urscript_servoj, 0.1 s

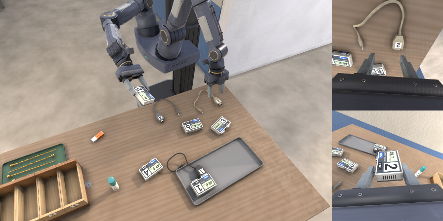R joints -34 96 77 43 122 -30 -55, 391 503 1033, -6 94 -34, 92 19 35, 61. L joints 95 3 -5 120 16 24 -26, 17 572 890, 1 24 -97, -100 5 0, 57. Torso joints 495. Camera 577 1083 1665, -29 -54 -79, -88 48 0
servoj([-0.5992, 1.6767, 1.3378, 0.7524, 2.1314, -0.5293, -0.9566]) # right
rq_move(113) # right
servoj([1.6523, 0.0554, -0.0923, 2.0972, 0.2860, 0.4199, -0.4567]) # left
rq_move(123) # left
set_torso([0.495])

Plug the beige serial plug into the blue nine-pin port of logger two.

servoj([-0.5982, 1.6771, 1.3385, 0.7536, 2.1315, -0.5278, -0.9572]) # right
rq_move(136) # right
servoj([1.7153, 0.0902, -0.1098, 2.1396, 0.4327, 0.3415, -0.5649]) # left
